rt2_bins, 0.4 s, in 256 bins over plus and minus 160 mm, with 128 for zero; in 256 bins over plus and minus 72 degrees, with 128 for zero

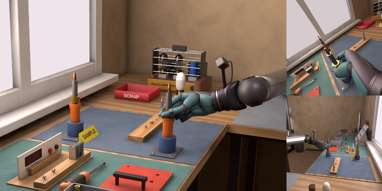R 501 230 108, 34 82 -45, 92 -38 1, 0, tips 19 45 122, 18 61 123, 6 49 65, -10 43 56, -22 42 51. Camera -310 1147 471, 68 -69 -25, -71 -70 2

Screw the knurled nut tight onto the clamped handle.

0 128 128 128 128 128 130 255 128 128 128 128 128 128 128 128 128 128 128 128 128 128 128
